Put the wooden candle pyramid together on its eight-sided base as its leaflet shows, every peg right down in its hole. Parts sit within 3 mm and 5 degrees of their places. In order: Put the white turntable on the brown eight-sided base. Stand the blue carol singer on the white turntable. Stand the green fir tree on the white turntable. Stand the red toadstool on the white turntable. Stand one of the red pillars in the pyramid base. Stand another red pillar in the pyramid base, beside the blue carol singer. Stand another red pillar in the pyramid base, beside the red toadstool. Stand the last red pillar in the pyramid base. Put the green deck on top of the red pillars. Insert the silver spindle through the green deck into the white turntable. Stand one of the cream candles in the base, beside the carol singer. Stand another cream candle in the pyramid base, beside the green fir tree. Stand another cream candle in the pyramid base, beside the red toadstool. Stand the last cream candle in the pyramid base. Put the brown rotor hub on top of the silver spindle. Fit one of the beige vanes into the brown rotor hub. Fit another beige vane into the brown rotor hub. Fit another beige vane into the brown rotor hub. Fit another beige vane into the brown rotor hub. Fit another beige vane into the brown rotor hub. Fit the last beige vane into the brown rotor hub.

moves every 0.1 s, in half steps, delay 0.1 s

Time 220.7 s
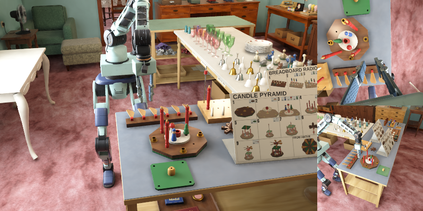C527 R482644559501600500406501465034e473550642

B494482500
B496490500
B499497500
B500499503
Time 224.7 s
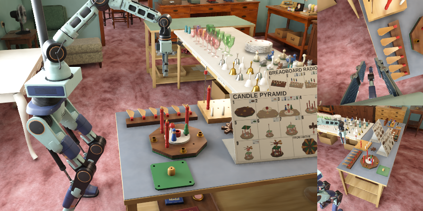C527 R508644646500600501513501401034e424550655

B501479537
B501482532
B501484528
B501486523
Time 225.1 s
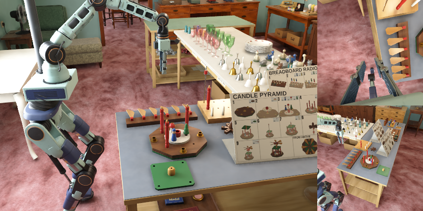C527 R505644654500600501525501403034e420550654

B500489519
B500492515
B500494510
B500496505
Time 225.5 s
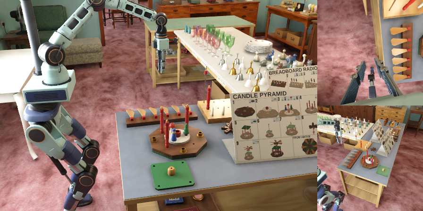C527 R503644658500600501531501405034e419550653

hold
hold
hold
B501498500
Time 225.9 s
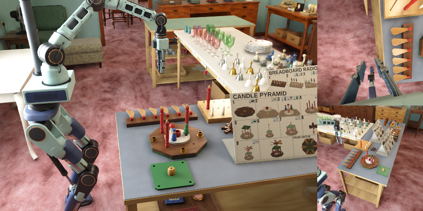C527 R502644658500600501531501405034e418550652

B503493501
B505486503
B508479504
B511473505
